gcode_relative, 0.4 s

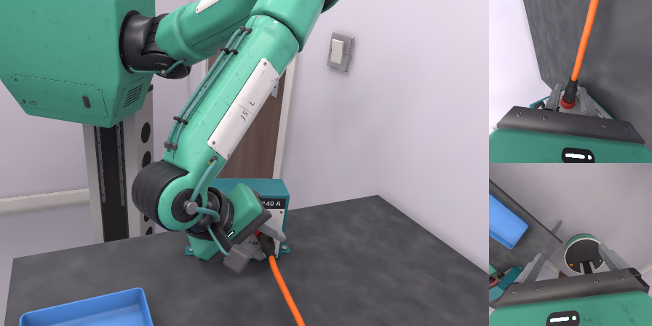R 569 103 236, 0 0 -100, 0 -100 0, 110. L 414 547 61, -56 55 -62, 22 -62 -75, 36. Base. Camera 913 589 430, -89 -16 -43, -21 97 8

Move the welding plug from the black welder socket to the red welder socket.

T2 G91 G1 X0.3 Y0.1 Z0.2 A9.1 B3.5 C0.3 S35.6
